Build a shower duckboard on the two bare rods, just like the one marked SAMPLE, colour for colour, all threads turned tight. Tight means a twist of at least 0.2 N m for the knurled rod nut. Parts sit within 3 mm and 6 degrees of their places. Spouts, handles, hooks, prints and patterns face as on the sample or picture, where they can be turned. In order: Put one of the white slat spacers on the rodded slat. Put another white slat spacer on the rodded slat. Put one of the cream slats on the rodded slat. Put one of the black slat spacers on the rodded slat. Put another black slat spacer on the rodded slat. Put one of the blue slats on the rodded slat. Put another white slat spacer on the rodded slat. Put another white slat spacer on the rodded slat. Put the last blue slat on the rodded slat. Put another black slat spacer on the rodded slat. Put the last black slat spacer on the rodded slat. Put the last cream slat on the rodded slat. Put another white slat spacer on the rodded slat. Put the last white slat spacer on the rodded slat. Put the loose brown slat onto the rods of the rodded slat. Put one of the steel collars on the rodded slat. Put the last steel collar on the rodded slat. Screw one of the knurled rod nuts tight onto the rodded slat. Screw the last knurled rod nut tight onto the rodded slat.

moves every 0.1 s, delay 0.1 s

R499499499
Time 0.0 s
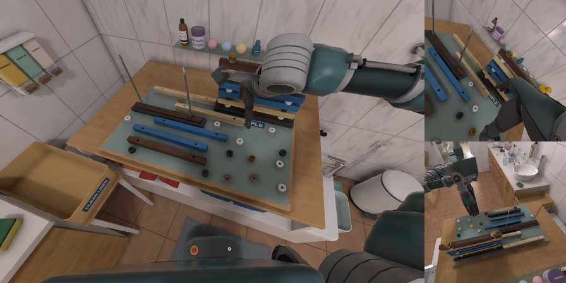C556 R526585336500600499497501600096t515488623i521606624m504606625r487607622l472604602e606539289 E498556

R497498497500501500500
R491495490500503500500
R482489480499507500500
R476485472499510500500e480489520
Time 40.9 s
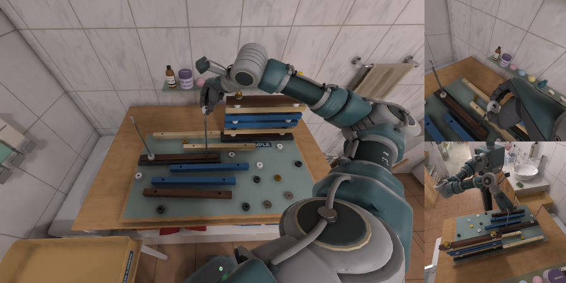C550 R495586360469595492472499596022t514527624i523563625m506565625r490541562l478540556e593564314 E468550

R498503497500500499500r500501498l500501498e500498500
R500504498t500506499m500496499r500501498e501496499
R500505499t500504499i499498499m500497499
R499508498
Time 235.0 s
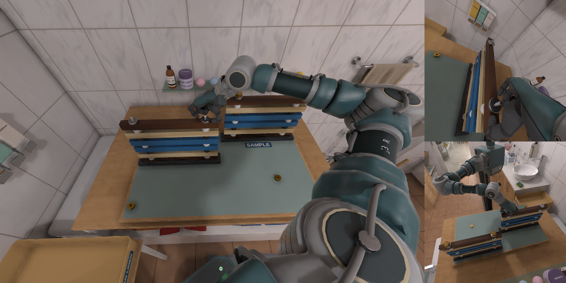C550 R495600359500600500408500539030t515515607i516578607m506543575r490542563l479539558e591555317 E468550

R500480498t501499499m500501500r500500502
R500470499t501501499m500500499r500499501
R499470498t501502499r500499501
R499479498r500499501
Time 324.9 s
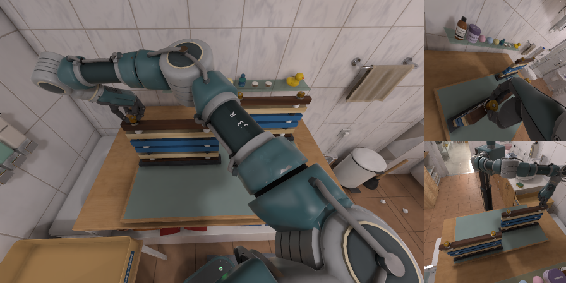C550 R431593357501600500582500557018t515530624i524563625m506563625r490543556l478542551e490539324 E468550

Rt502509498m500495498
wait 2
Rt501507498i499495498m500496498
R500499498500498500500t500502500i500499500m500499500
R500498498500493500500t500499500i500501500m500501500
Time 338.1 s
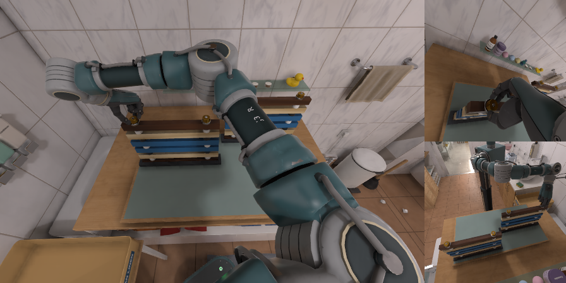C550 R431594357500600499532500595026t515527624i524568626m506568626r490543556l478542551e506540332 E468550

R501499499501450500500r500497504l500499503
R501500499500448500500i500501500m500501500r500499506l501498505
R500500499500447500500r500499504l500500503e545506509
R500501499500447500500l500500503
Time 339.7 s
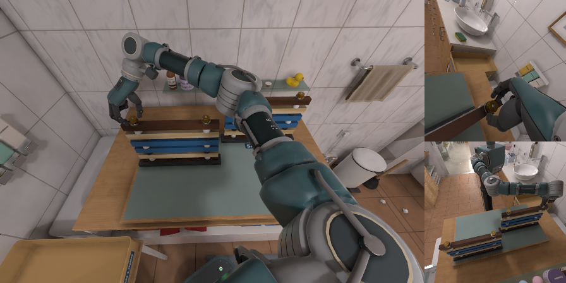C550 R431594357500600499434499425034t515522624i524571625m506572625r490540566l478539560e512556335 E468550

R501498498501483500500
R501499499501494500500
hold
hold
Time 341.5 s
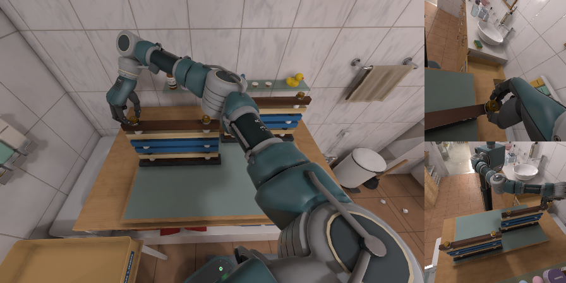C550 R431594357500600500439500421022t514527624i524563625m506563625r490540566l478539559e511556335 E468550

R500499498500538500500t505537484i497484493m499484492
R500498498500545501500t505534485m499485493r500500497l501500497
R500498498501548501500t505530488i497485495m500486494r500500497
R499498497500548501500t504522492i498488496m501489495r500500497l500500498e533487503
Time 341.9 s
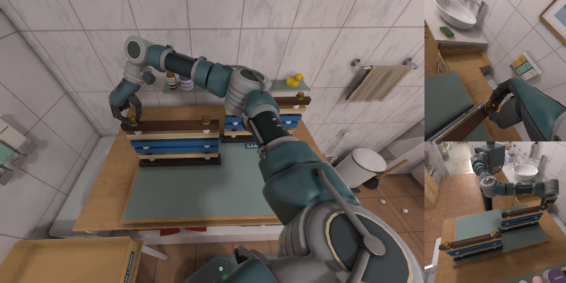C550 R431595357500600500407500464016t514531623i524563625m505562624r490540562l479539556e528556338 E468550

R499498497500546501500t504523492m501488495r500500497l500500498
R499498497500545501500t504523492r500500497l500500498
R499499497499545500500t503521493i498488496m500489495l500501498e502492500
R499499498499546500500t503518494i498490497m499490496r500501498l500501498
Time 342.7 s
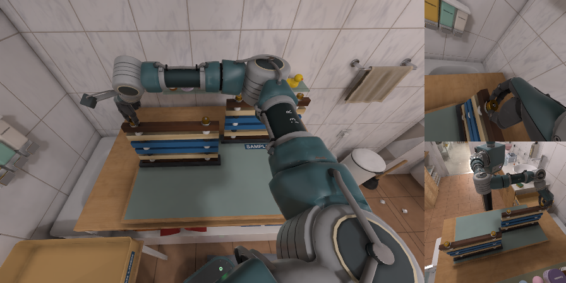C550 R431596357500600500443500582018t514530624i524563625m506562625r491541557l478541552e526549338 E468550

R499499499500552499500e454489491
R499499498499552499500t504518494i498491497r500502499
R499498497499553499500e451498486
R499498497500549500500
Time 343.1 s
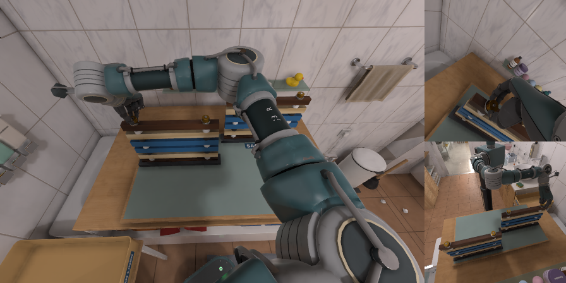C550 R431594357500600500511500599017t514530624i524563625m506562625r490542556l478542551e509544334 E468550

R499499497500540499500e462496485
R499498496500527499500e475493488
R499498497499514499500t505519494i498490497e485493492
hold
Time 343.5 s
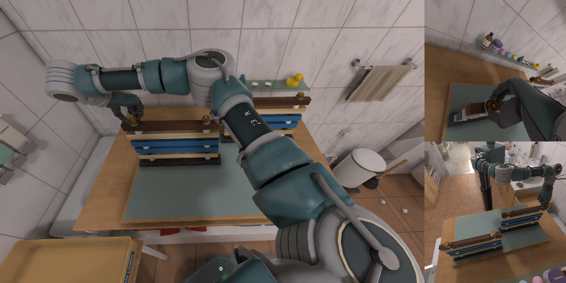C550 R431595357500600501557499582017t514530624i524563625m506563625r490543556l478542551e499543330 E468550

hold
hold
R499498497500499500500t502511497i499494498m500494498
R499498497500498500500t500501500i500499500m500499500
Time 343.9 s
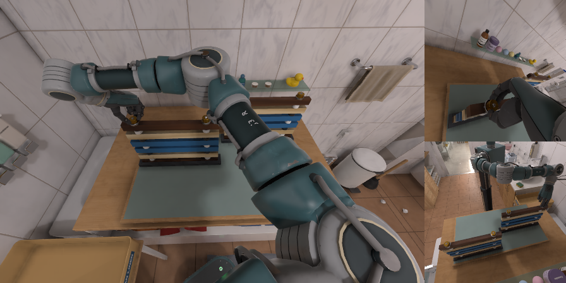C550 R431595357500600500558500581017t515531624i524564625m506563625r490543556l478542551e498543329 E468550

R499498497500494500500t500499500i500501500m500501500
R499499497499487499500t500499500i500501500m500501500
R500499498499475499500t500498500i500502500m500502500
R500499499500464500500t500497500i500502500
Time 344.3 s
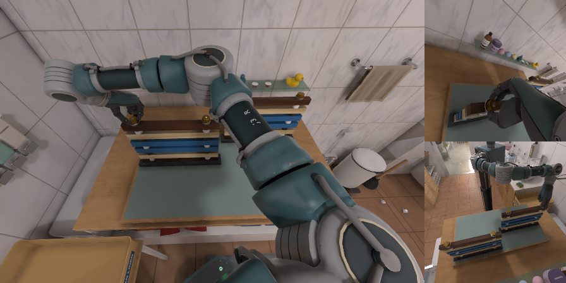C550 R431595357501600500547500588022t514529624i525566626m505565626r490543556l478542551e503542331 E468550

R500499499500455500500t500494500i499506499m500506499r500499502l500499501e540497513
R500500498500450500500t500494500i499505500m501507499r500498506l501498505
R501500498500448500500t501496500m501505500r500499505l500499504e544500510
R501501498500448500500m501501500r500499503l500499503
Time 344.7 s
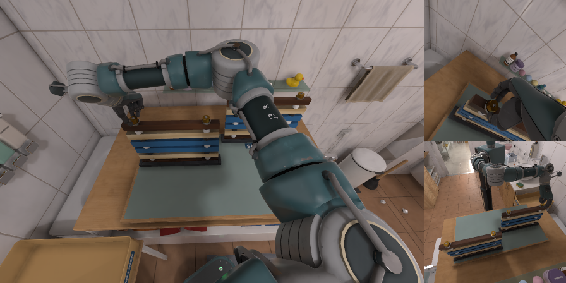C550 R431595357500600500485500599034t514523624i524572625m506572625r490541560l479540554e520541336 E468550

R500500499500448500500r500500502l500500502
R500500499500448500500m500499500r500500502
R500500499500451500500r500500502l501500502
R500500499500454500500r500500502e516511501
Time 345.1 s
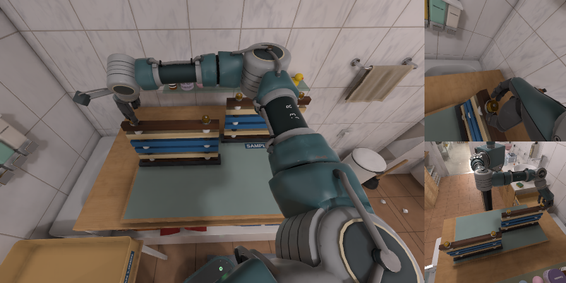C550 R431595357501600500422500563035t515522624i524572626m507572625r490541563l478540557e533546338 E468550

R499500499500455500500r500500502l500500502
R500499500500456500500r500500502l500500502
R500500499500455500500
R500500499500452500500r500499501
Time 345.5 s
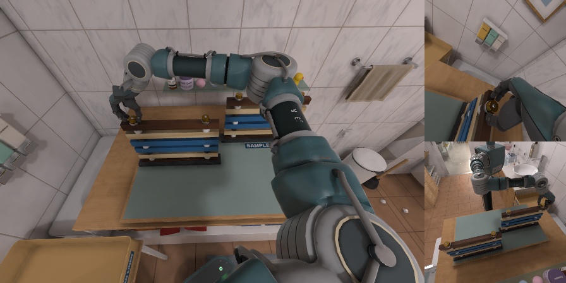C550 R431594357501600500400501505035t515522624i524572626m506572625r490541565l478539559e533551338 E468550

R499500498500449500500e462522497
R499500498500448500500
R499501497500451500500
R500500497500459500500
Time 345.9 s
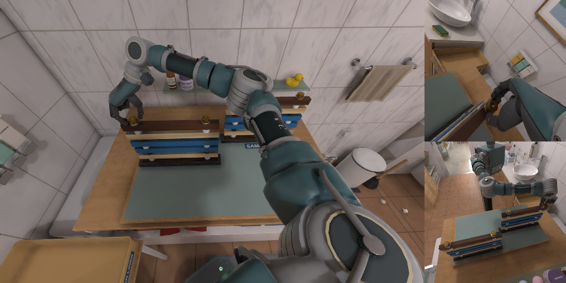C550 R430595357499600500421499439035t515522624i524572626m506572625r490540566l478539559e516557336 E468550

R500499497501471499500e460489489
R501499498501485499500
hold
hold
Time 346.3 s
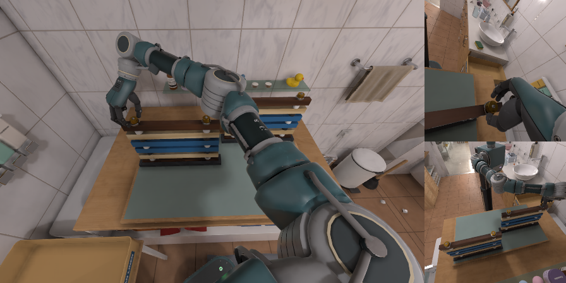C550 R431595357499600500447499416035t515522624i524572626m506572625r490540566l478539559e507555334 E468550

hold
hold
Rt500501500i500497499m500499500
Rt500506500i500494499m500493500
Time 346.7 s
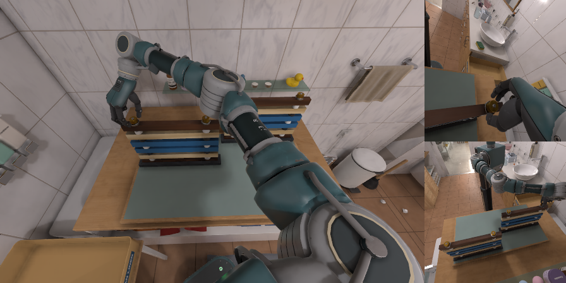C550 R431595357500600500446500416035t515522624i524572626m506572625r490540566l478539559e506555333 E468550

R500499498500501500500t500510500i500495500m500495500
R500499499500503500500t500503500i500496500m500495500
R500499498500510500500t500498500i500496500m500495500
R500500497501518500500i500496500
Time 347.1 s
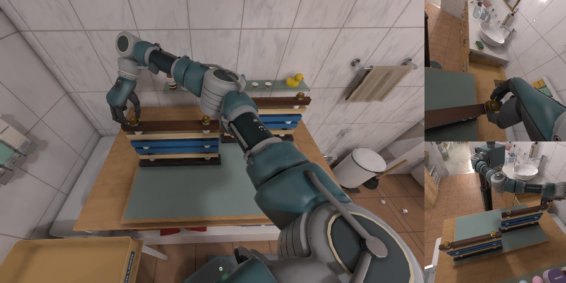C550 R431595357500600500444500417023t515528624i524566625m506565625r490540566l478539559e508555334 E468550

R501500498501528501500t501508499m500498499
R501499499500537501500t502524493i499492497m499492496r500500497l501500498e542502509
R500498498500545501500t504535486i498486494m499486493
R499498497500549501500t505534485i497484493m499484492r500500497l501500497
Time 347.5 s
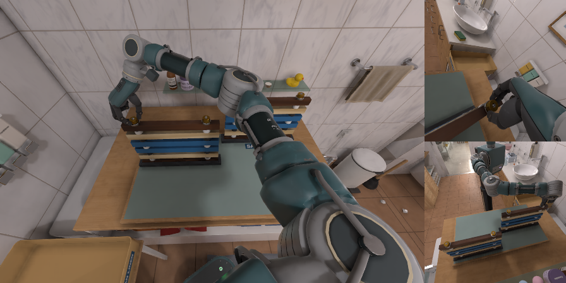C550 R431595357500600500414500448018t514530624i524563625m506563625r490540564l479539558e525556338 E468550

R499498497500548501500t505532487i497483494m499484492r500500497e533486502
R499498497500546501500t505530488i497484494m499485493r500500497l500500498
R499498497500545501500t504528489i498485495m500486494r500500497l500500498
R499498497500545501500t504525490i498486495m501488494r500500497l500500498
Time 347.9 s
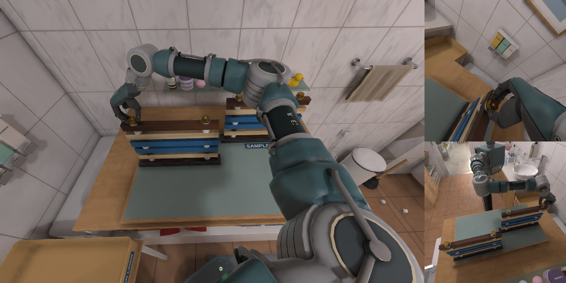C550 R431595357501600501401500513017t514531624i523563625m505562624r490540561l479540555e535549338 E468550

R499498498499545501500t504523492i498487496m500489495l500501498
R498498498499547500500t503520494i498489497m500490496r500501498l500501498
R498498498500551500500t503518494i498490497m499491496l500501498
R498499498500555500500t503517495i499491497m500492497r500501498
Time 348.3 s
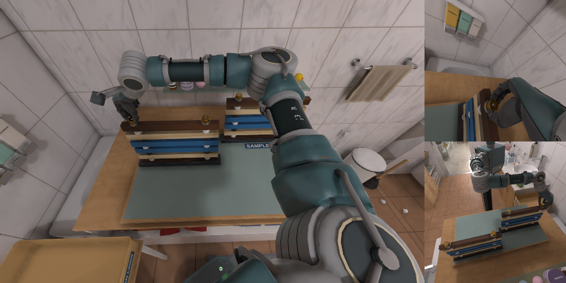C550 R431595356500600500428500570018t514530624i524563625m506562625r490540558l479540553e530544338 E468550

R498499498500558500500t503516495i499492497m500493497r499501499l500501499
R498498499500559500500t503517495m500492497r499501499l500501499
R498498498500559499500r500501499e447499487
R499498497500554499500t504519494i498490497m499490496r500502499
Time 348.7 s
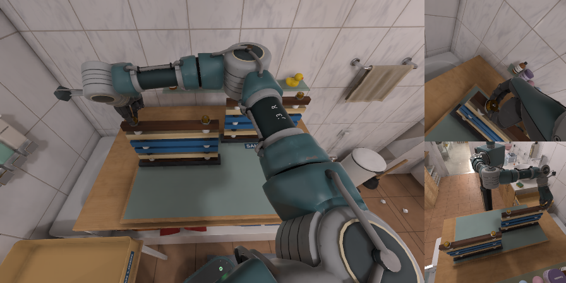C550 R431595357499600500500500600018t513530624i524563625m506563625r490542557l478542551e511543334 E468550

R499498497500543499500t505520494
R499498497500529499500
hold
hold
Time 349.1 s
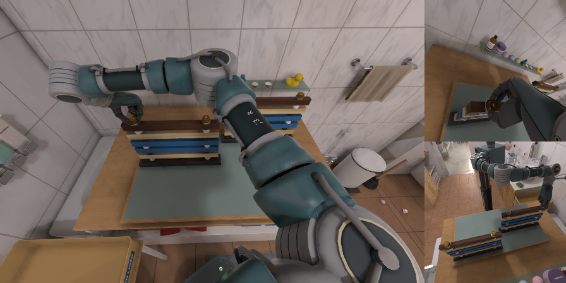C550 R431595357500600501551499586018t514530624i523564625m505563625r490543556l478542551e500544330 E468550

R500498497499501500500
Rt503518494
hold
Rt502510497i499494498m500495498
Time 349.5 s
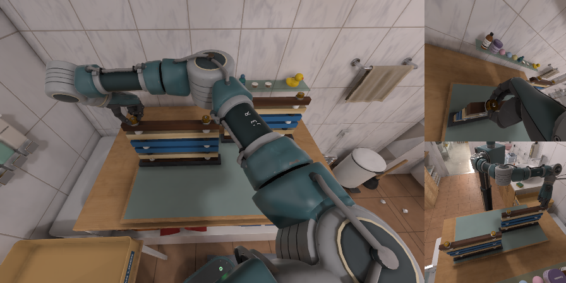C550 R431595357500600500552500586018t515530624i523564625m505563625r490543556l478542551e500545330 E468550

R499498498500499500500t500501500i500499500m500499500
R499498498500496500500t500499500i500501500m500501500
R499498498500492500500t500499500i500501500m500501500e506496502
R500499498500483499500t500498500i500502500m500502500
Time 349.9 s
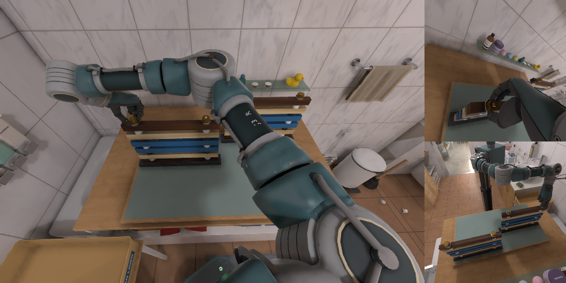C550 R431595357500600500547500588022t514529624i524566626m505565626r490543556l478542551e502544331 E468550

R500500498500471499500t500497500i500502500m500502500
R500501499500460500500t500494500i500506500m500507499r500499502l500499501
R501500499500453500500m501507499r500498506l501498505e543499512
R501500499500450500500t501496500i500503500r500499504l500499504
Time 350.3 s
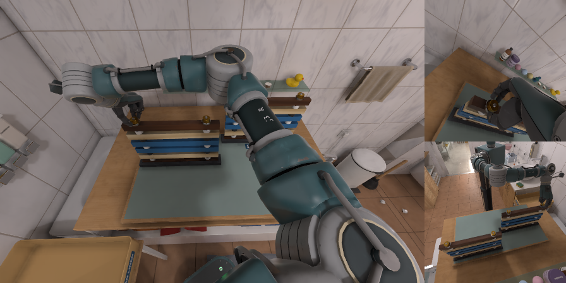C550 R431595357500600500498500600033t514523624i524572626m505572625r490542558l478541553e514543335 E468550

R500500498500450500500m501501500r500497504l501498504e544504508
R500500498500450500500r500498504l501498503
R500499498500449500500m500499500l501499503
R500499499500450500500e529509502
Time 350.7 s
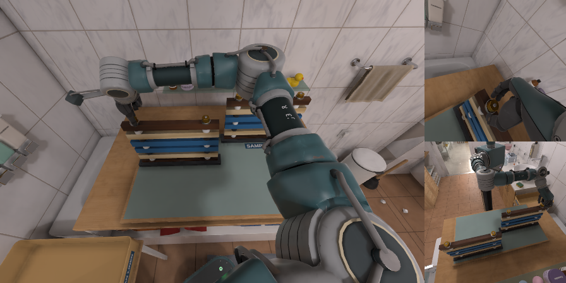C550 R431595356501600500433501574035t515522624i524572626m506573625r490539564l479538558e530545338 E468550

R500500500500453501500r500500502
R500500500500456501500r500501501l500500501
R499500499500456500500r500501501
R499500499500456500500
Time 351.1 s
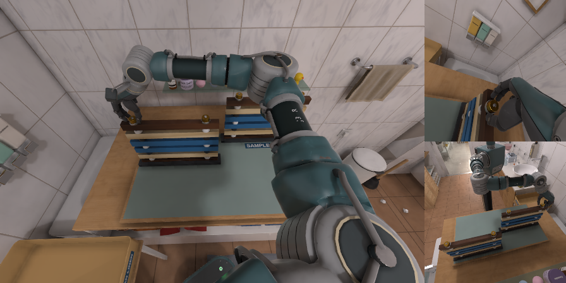C550 R431594357500600500402500519035t515522624i524572626m506572625r490540565l479539559e534549338 E468550

R499500499500454500500r500500501
R500500499500451500500
R500500498500449500500e457509496
R499500498501449500500
